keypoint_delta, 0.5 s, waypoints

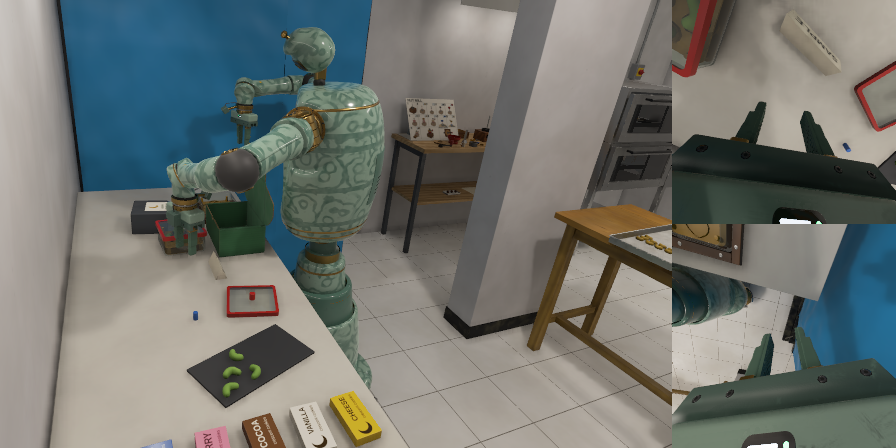R -331 495 1874, -1 100 0, -79 0 62, 31. L -357 619 1156, -1 100 0, 77 0 -63, 49. Base. Camera 715, 4 40 91, 99 -10 0

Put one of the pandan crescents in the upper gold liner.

R500500500500500500500500500 L584521320505499500502501497 B500500500
